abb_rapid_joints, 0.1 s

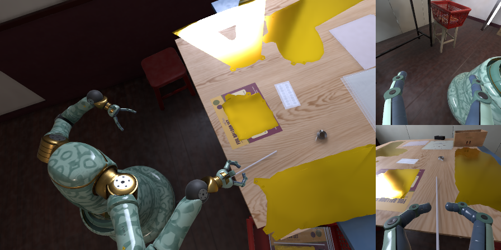R joints 76 136 -51 126 -115 37 -30, 350 -495 827, 74 -51 -44, -56 -83 0, 17, tips 0 -14 85, 0 14 85. L joints 47 47 -24 132 -81 73 -125, 360 48 656, -5 -84 -54, -100 6 0, 83, tips 0 50 96, 0 -49 97. Torso joints 34. Camera 204 -482 1521, 27 29 -92, 47 -87 -13
T_ROB_R: MoveAbsJ [75.6,135.9,-51.2,125.9,-114.8,37.0,-29.8], vmax, fine, tool0;
T_ROB_R: g_MoveTo 16.6;
T_ROB_R: Set_thumb [0.0,-14.0,84.9];
T_ROB_R: Set_index [0.0,13.5,84.7];
T_ROB_L: MoveAbsJ [47.4,46.9,-24.3,131.6,-80.9,73.3,-125.0], vmax, fine, tool0;
T_ROB_L: g_MoveTo 83.2;
T_ROB_L: Set_thumb [0.0,49.7,96.4];
T_ROB_L: Set_index [0.0,-49.4,96.7];
Set_torso [33.5];

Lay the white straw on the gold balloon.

T_ROB_R: MoveAbsJ [76.5,136.9,-50.6,125.8,-112.5,36.8,-31.4], vmax, fine, tool0;
T_ROB_R: g_MoveTo 16.9;
T_ROB_R: Set_thumb [0.0,-14.0,85.0];
T_ROB_R: Set_index [0.0,13.7,84.8];
T_ROB_L: MoveAbsJ [48.5,47.1,-23.8,132.7,-80.6,73.5,-123.7], vmax, fine, tool0;
Set_torso [22.8];
